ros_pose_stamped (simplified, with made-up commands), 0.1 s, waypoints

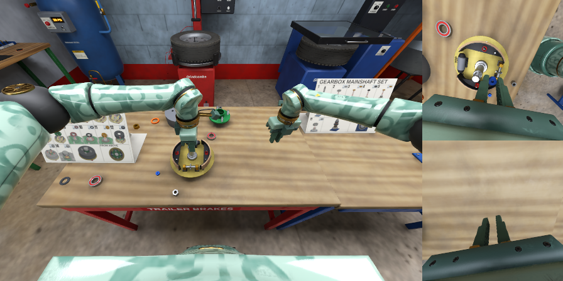R 535 -282 107, 0 0 -100, 16 -99 0, 16. L 454 69 166, -1 1 -100, -100 -2 1, 17. Base. Head 0 50. Camera 132 0 583, 64 0 -77, 0 -100 0
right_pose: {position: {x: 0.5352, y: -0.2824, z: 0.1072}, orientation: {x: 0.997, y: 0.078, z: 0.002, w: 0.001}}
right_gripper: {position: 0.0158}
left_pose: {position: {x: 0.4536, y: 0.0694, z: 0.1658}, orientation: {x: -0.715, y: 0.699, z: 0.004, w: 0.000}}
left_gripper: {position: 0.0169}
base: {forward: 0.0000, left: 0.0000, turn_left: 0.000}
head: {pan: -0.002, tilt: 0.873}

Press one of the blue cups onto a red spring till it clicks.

right_pose: {position: {x: 0.5358, y: -0.2830, z: 0.1068}, orientation: {x: 0.997, y: 0.076, z: -0.001, w: -0.002}}
left_pose: {position: {x: 0.4901, y: 0.0246, z: 0.1280}, orientation: {x: -0.711, y: 0.703, z: 0.001, w: 0.000}}
left_gripper: {position: 0.0000}
base: {forward: 0.0000, left: -0.0002, turn_left: 0.001}
head: {pan: 0.001, tilt: 0.868}
